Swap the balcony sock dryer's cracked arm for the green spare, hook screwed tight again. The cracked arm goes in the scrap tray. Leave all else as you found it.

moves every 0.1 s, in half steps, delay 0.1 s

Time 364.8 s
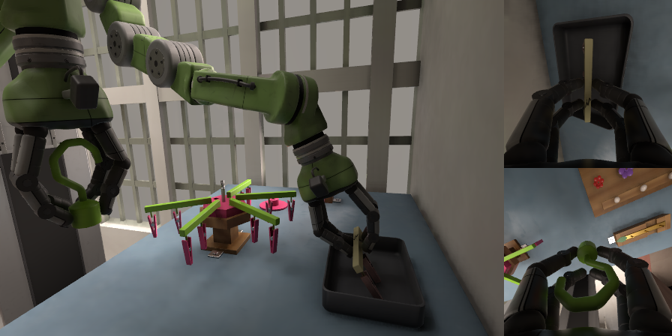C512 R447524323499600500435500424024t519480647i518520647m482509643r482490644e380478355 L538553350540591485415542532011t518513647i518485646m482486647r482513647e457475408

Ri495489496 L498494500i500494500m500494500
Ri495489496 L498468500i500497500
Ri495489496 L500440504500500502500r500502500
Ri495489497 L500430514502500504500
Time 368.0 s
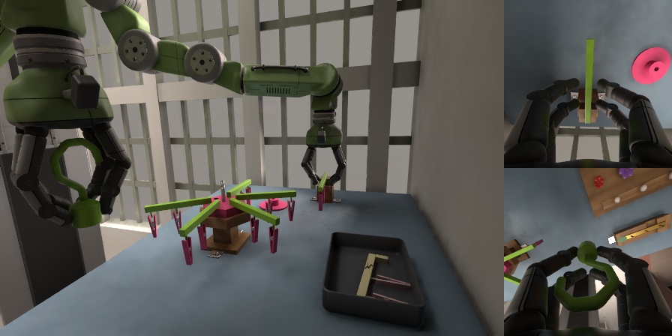C512 R447524323499600500435500424024t519480647i518520647m482509643r482490644e380478355 L545549433500600500406500534026t518521646i518479646m482479647r482520646e470471441

Ri495489496
Ri495489496 L498502500
Ri495489496
Ri495489497 Lt500495500i500505500m500505500r500496500
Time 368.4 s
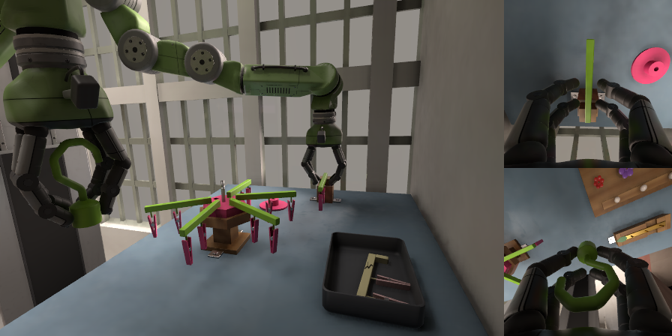C512 R447524323499600500435500424024t519480647i518520647m482509643r482490644e380478355 L545549433500600500406500534026t518521646i518479646m482479647r482520646e470471441

Ri495489497
Ri495489497 Lt500495500m500505500
Ri495489496 Lt500495500i500505500m500505500r500496500
Ri495489496 Lt500495500i500505500m500505500r500496500
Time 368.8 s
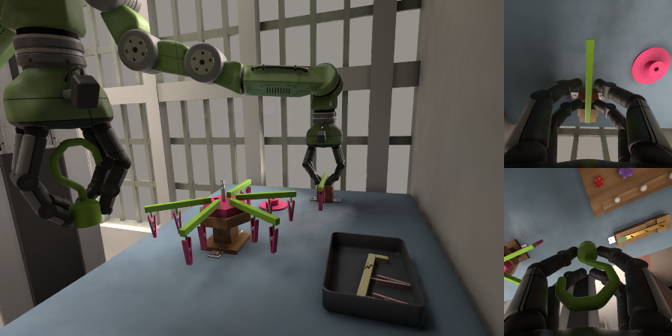C512 R447524323499600500435500424024t519480647i518520647m482509643r482490644e380478355 L545549433500600500406500534016t518516646i518484646m482484647r482517646e470471441

Ri495489496 Lt500495500i500505500m500505500r500496500
Ri495489496 Lt500495500i500505500m500505500r500496500
Ri495489497 Lt500501500i500501500m500505500r500496500
Ri495489497 Lt500501500m500501500r500496501
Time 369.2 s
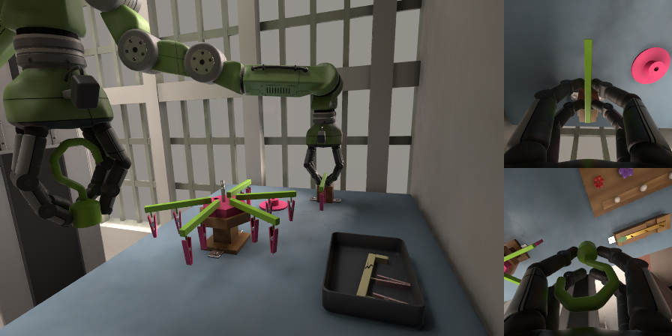C512 R447524323499600500435500424024t519480647i518520647m482509643r482490644e380478355 L545548433500600500406500534007t518511647i518488647m482489647r482513646e470471441

Ri495489497 Lt500494498i500507497m500506497r500495498
Ri495489496 Lt500487495i500515493m500515492r500487493
Ri495489496 Lt500483492i500523489m500523488r500479488
Ri495489496 L498494500t500484492i500524488m500524488r500478489
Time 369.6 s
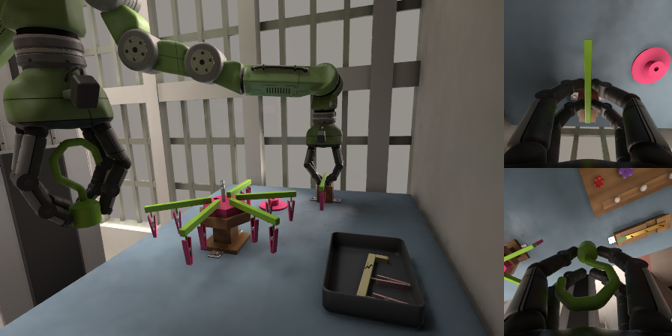C512 R447524323499600500435500424024t519480647i518520647m482509643r482490644e380478355 L545549433500600500406500534005t518510647i518489646m482490646r482511646e470471441

Ri495489497 L498480500m500523488
Ri495489497 L498468500r500479490
Ri495489497 L498460500
Ri495489496 L498446500502504500500
